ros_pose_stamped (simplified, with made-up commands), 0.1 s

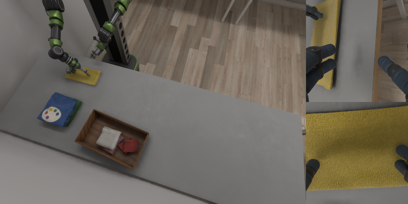R 457 3 820, 1 0 -100, 3 -100 0, 108, tips 0 -63 146, 12 61 147, -12 62 146. L 279 67 847, 52 -52 -67, -79 0 -61, 59, tips 0 39 145, 12 -38 147, -12 -38 147. Base. Camera 887 732 1835, -33 -9 -94, -28 96 1
right_pose: {position: {x: 0.4572, y: 0.0025, z: 0.8204}, orientation: {x: 1.000, y: 0.014, z: 0.006, w: 0.000}}
right_gripper: {position: 0.1077}
right_thumb: {thumb_x: 0.0000, thumb_y: -0.0631, thumb_z: 0.1459}
right_index: {index_x: 0.0115, index_y: 0.0615, index_z: 0.1467}
right_middle: {middle_x: -0.0115, middle_y: 0.0619, middle_z: 0.1464}
left_pose: {position: {x: 0.2791, y: 0.0666, z: 0.8474}, orientation: {x: -0.581, y: 0.706, z: -0.402, w: 0.038}}
left_gripper: {position: 0.0594}
left_thumb: {thumb_x: 0.0000, thumb_y: 0.0389, thumb_z: 0.1454}
left_index: {index_x: 0.0115, index_y: -0.0378, index_z: 0.1467}
left_middle: {middle_x: -0.0115, middle_y: -0.0375, middle_z: 0.1467}
base: {forward: 0.0000, left: 0.0000, turn_left: 0.000}

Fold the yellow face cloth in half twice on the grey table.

right_pose: {position: {x: 0.4561, y: 0.0048, z: 0.8197}, orientation: {x: 1.000, y: 0.002, z: 0.004, w: -0.001}}
right_gripper: {position: 0.1082}
right_thumb: {thumb_x: 0.0000, thumb_y: -0.0634, thumb_z: 0.1459}
right_index: {index_x: 0.0115, index_y: 0.0619, index_z: 0.1466}
right_middle: {middle_x: -0.0115, middle_y: 0.0621, middle_z: 0.1467}
left_pose: {position: {x: 0.2742, y: 0.0653, z: 0.8467}, orientation: {x: -0.578, y: 0.707, z: -0.406, w: 0.040}}
left_gripper: {position: 0.0599}
left_thumb: {thumb_x: 0.0000, thumb_y: 0.0391, thumb_z: 0.1454}
left_index: {index_x: 0.0115, index_y: -0.0381, index_z: 0.1468}
left_middle: {middle_x: -0.0115, middle_y: -0.0379, middle_z: 0.1468}
base: {forward: -0.0001, left: 0.0000, turn_left: 0.000}
